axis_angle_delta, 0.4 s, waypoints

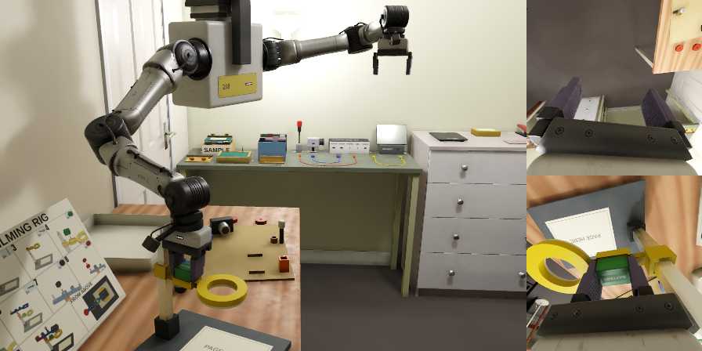R 429 -605 204, -4 -4 -100, -98 -17 5, 42. L 522 279 591, 4 -7 -100, -97 -25 -2, 94. Base. Camera 1120 -1256 691, -57 77 -28, 81 59 0

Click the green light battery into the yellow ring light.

right position: 0.0 0.1 0.6; rotation: -0.58 -0.71 0.41 0.4; gripper: 3.2
left position: 0.1 0.0 0.1
base: 0.0 0.1 0.0
